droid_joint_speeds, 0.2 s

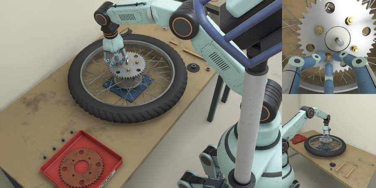R joints -10 38 63 -6 73 -126, 580 88 155, -6 -8 -99, -74 67 -1, 19, tips 0 -17 146, 15 9 147, -15 9 146. Torso joints 194. Base. Camera -168 777 1083, 44 -49 -75, -76 -66 -1

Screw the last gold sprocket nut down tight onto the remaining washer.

[0.00, 0.01, 0.08, -0.01, -0.11, -0.21, 0.87, 0.000, 0.000, 0.000, 0.000, 0.000, 0.000, 0.000, 0.000, 0.000, 0.000, 0.000, 0.000, 0.00]
